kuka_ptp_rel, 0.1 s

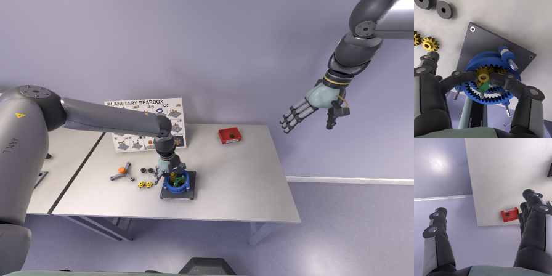R joints 142 41 -138 100 -75 35 47, 528 -326 396, 0 0 -100, 0 100 0, 126, tips 0 -75 145, 23 74 147, 0 74 147, -23 74 147. L joints 96 27 -125 97 -59 1 -93, 513 176 80, -1 3 -100, 32 -95 -3, 19, tips 0 20 128, 23 -79 145, 0 -17 130, -23 -83 143. Torso joints 867. Base. Camera 136 1 743, 68 2 -73, 2 -100 0

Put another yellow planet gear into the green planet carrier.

L: PTP_REL {A1 0.76, A2 0.25, A3 0.36, A4 0.66, A5 -0.65, A6 0.38, A7 0.31}
L: GRIP(20.0)
L: SET_thumb({thumb_x 0.0, thumb_y -0.6, thumb_z 1.3})
L: SET_index({index_x 0.0, index_y -3.7, index_z -2.3})
L: SET_ring({ring_x 0.0, ring_y -1.5, ring_z -1.3})
